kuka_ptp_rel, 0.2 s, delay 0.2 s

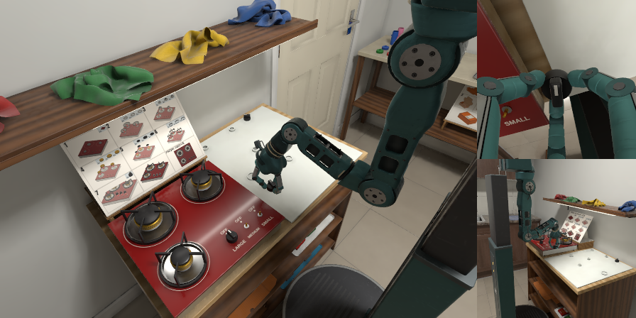R joints -7 -8 121 19 -80 150, 369 64 109, -3 -4 -100, -78 -63 5, 29, tips 0 -23 152, 20 11 152, -20 11 152. Torso joints 783. Base. Camera -42 585 834, 55 -50 -67, -71 -70 -6

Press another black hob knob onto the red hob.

PTP_REL {A1 -8.52, A2 1.92, A3 0.06, A4 -2.59, A5 -0.26, A6 4.80}
GRIP(14.4)
